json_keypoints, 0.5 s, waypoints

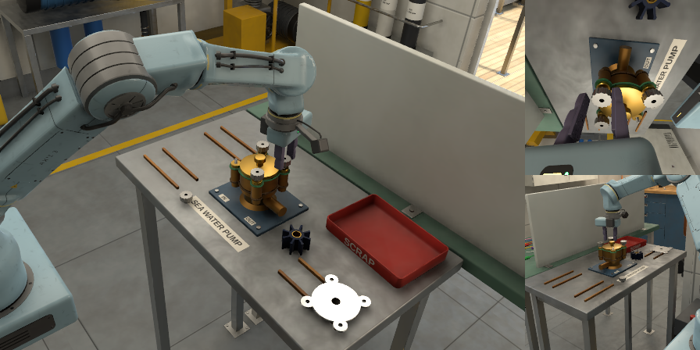R 604 -198 119, 0 0 -100, -95 -30 0, 34. Base. Camera 31 -811 717, 52 60 -60, 78 -63 4
{"arm": {"points": [604.3, -197.5, 238.8, 629.8, -189.5, 118.8, 578.0, -205.7, 118.9]}, "base": [0.0, 0.0, 0.000]}

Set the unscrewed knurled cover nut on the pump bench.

{"arm": {"points": [604.6, -183.3, 238.9, 625.5, -200.9, 118.9, 583.4, -165.2, 119.0]}, "base": [0.1, 0.0, 0.000]}
